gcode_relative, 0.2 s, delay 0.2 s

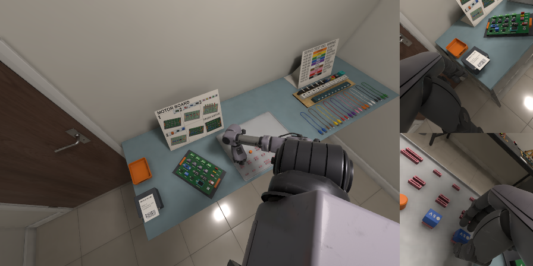R 110 -466 33, 1 0 -100, -81 59 0, 27, tips 15 26 124, 22 68 125, 5 68 125, -11 40 66, -27 38 59. L 346 280 370, -23 8 -97, -55 81 20, 96, tips 15 12 123, 26 -105 124, 5 -106 125, -16 -106 122, -40 -102 103. Base. Head -64 60. Camera 189 -60 936, 22 -45 -87, -90 -44 0

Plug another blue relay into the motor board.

T1 G91 G1 X0.0 Y0.0 Z0.0 A0.0 B0.0 C0.0 S26.2
T1 M100 (thumb) -0.1 1.8 0.6
T1 M100 (index) 0.0 -1.5 0.0
T1 M100 (middle) 0.0 -2.4 -0.1
